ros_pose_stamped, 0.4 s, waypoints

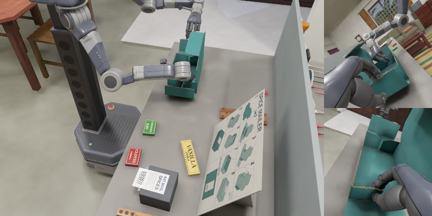R 501 -105 44, -25 10 -96, 25 97 3, 0, tips 15 43 123, 27 51 124, 10 58 126, -10 42 55, -21 41 48. L 484 230 112, 2 -55 -83, -2 83 -55, 28, tips 15 -26 124, 24 -69 126, 7 -68 125, -10 -40 66, -22 -39 59. Base. Camera 698 -1132 942, -19 67 -72, 97 26 -1
right_pose: {position: {x: 0.5013, y: -0.1051, z: 0.0440}, orientation: {x: -0.124, y: -0.983, z: -0.033, w: 0.131}}
right_gripper: {position: 0.0000}
right_thumb: {thumb_x: 0.0148, thumb_y: 0.0433, thumb_z: 0.1228}
right_index: {index_x: 0.0267, index_y: 0.0506, index_z: 0.1240}
right_middle: {middle_x: 0.0104, middle_y: 0.0575, middle_z: 0.1262}
right_ring: {ring_x: -0.0096, ring_y: 0.0420, ring_z: 0.0548}
right_little: {little_x: -0.0214, little_y: 0.0411, little_z: 0.0485}
left_pose: {position: {x: 0.4838, y: 0.2297, z: 0.1115}, orientation: {x: -0.012, y: 0.957, z: -0.289, w: 0.008}}
left_gripper: {position: 0.0280}
left_thumb: {thumb_x: 0.0145, thumb_y: -0.0255, thumb_z: 0.1245}
left_index: {index_x: 0.0239, index_y: -0.0687, index_z: 0.1256}
left_middle: {middle_x: 0.0065, middle_y: -0.0683, middle_z: 0.1252}
left_ring: {ring_x: -0.0102, ring_y: -0.0402, ring_z: 0.0658}
left_little: {little_x: -0.0215, little_y: -0.0391, little_z: 0.0594}
base: {forward: 0.0000, left: 0.0000, turn_left: 0.000}

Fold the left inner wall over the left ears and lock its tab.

right_pose: {position: {x: 0.4946, y: -0.1084, z: 0.0190}, orientation: {x: -0.124, y: -0.979, z: -0.022, w: 0.161}}
right_thumb: {thumb_x: 0.0205, thumb_y: 0.0753, thumb_z: 0.1043}
right_index: {index_x: 0.0194, index_y: 0.0362, index_z: 0.1170}
right_middle: {middle_x: 0.0044, middle_y: 0.0388, middle_z: 0.1147}
right_ring: {ring_x: -0.0099, ring_y: 0.0417, ring_z: 0.0562}
right_little: {little_x: -0.0214, little_y: 0.0409, little_z: 0.0512}
left_pose: {position: {x: 0.4857, y: 0.2252, z: 0.0503}, orientation: {x: -0.012, y: 0.934, z: -0.356, w: 0.005}}
left_gripper: {position: 0.0279}
left_thumb: {thumb_x: 0.0143, thumb_y: -0.0254, thumb_z: 0.1243}
left_index: {index_x: 0.0238, index_y: -0.0688, index_z: 0.1252}
left_middle: {middle_x: 0.0065, middle_y: -0.0688, middle_z: 0.1252}
left_ring: {ring_x: -0.0104, ring_y: -0.0401, ring_z: 0.0649}
left_little: {little_x: -0.0214, little_y: -0.0386, little_z: 0.0597}
base: {forward: 0.0000, left: 0.0001, turn_left: 0.001}
